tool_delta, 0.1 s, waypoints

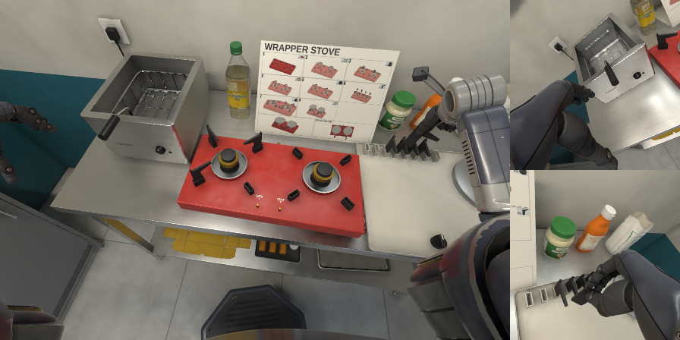R 459 484 441, -6 99 11, 79 -2 61, 0, tips 15 40 123, 24 53 125, 6 54 125, -10 43 56, -22 42 51. L -424 354 270, 0 100 0, -8 0 -100, 96, tips 15 12 123, 21 -106 124, 4 -106 125, -13 -107 122, -28 -104 102. Base. Head -7 57. Camera 666, 0 84 54, 100 0 0

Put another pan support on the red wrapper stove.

R535422495506502439500t509546468i493474485m498477485r500500500l501500501 L500500500500499499500 B500500500 E501498
